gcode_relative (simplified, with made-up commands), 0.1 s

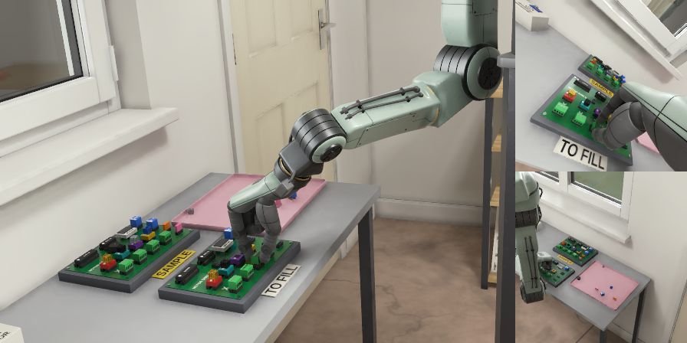R 251 380 53, 4 0 -100, 95 31 4, 2, tips 19 40 148, 22 69 150, 8 54 76, -13 51 67. Camera -623 1045 576, 75 -58 -32, -64 -77 -9

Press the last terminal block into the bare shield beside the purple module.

G91 G1 X0.0 Y0.1 Z-1.9 A0.0 B0.0 C0.0 S0.0
